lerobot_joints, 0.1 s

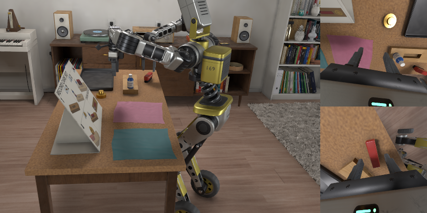R joints 108 38 -113 108 -79 75 -35, 420 -147 81, 0 0 -100, -98 -18 0, 61. L joints 130 56 -121 111 -69 86 -109, 402 257 175, 0 0 -100, 39 -92 0, 59. Torso joints 335. Base. Camera -498 1539 691, 40 -82 -42, -89 -46 5
{"right_j1.pos": 108.5, "right_j2.pos": 38.5, "right_j3.pos": -112.8, "right_j4.pos": 107.9, "right_j5.pos": -79.5, "right_j6.pos": 75.2, "right_j7.pos": -35.4, "right_grip.pos": 55, "left_j1.pos": 129.7, "left_j2.pos": 56.0, "left_j3.pos": -120.8, "left_j4.pos": 110.6, "left_j5.pos": -68.9, "left_j6.pos": 85.9, "left_j7.pos": -108.9, "left_grip.pos": 53, "t1.pos": 335.0, "forward.pos": 0.0, "left.pos": 0.0, "turn_left.pos": 0.0}

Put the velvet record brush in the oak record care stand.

{"right_j1.pos": 108.4, "right_j2.pos": 38.6, "right_j3.pos": -112.8, "right_j4.pos": 107.9, "right_j5.pos": -79.5, "right_j6.pos": 75.1, "right_j7.pos": -35.5, "right_grip.pos": 55, "left_j1.pos": 131.8, "left_j2.pos": 62.9, "left_j3.pos": -121.7, "left_j4.pos": 108.7, "left_j5.pos": -71.4, "left_j6.pos": 90.5, "left_j7.pos": -109.9, "left_grip.pos": 53, "t1.pos": 335.0, "forward.pos": -0.2, "left.pos": 0.0, "turn_left.pos": 0.0}
